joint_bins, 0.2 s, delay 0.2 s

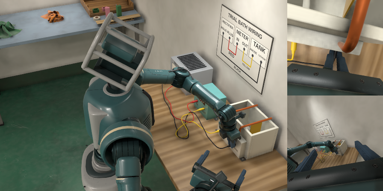R joints -3 48 57 120 -56 81 -21, 338 -357 437, 60 80 -7, 78 -60 -16, 110. L joints 70 23 -86 82 -121 80 77, 543 101 64, 23 7 -97, 27 -96 0, 11. Torso joints 427. Base. Camera 43 -1089 1250, 6 81 -59, 100 -9 -2

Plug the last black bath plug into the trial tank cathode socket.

128 128 128 128 128 128 128 255 128 128 128 128 127 128 128 59 128 128 128 128
